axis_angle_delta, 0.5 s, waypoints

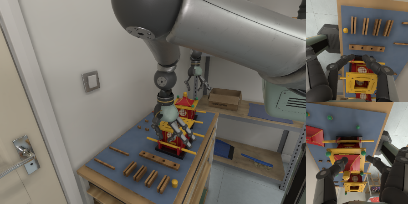R 474 -328 220, -4 14 -99, -98 -17 2, 45, tips 0 -32 145, 23 100 131, 0 31 147, -23 98 133. L 419 207 188, 0 0 -100, 100 0 0, 18, tips 0 22 145, 23 -103 129, 0 -13 146, -23 -103 129. Base. Camera 188 670 556, 48 -79 -39, -86 -51 -5

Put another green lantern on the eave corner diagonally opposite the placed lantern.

right position: -0.4 -4.8 -10.6; rotation: 0.13 0.20 -0.97 9.8; gripper: 4.5; thumb: 0.0 0.0 0.0; index: 0.0 0.2 -0.2; middle: 0.0 0.0 0.0; ring: 0.0 0.6 -0.6
left position: 0.0 0.0 0.0; gripper: 1.1; thumb: 0.0 -0.5 -0.1; index: 0.0 0.0 0.0; middle: 0.0 0.1 -0.1; ring: 0.0 0.0 0.1
base: 0.0 0.0 0.0
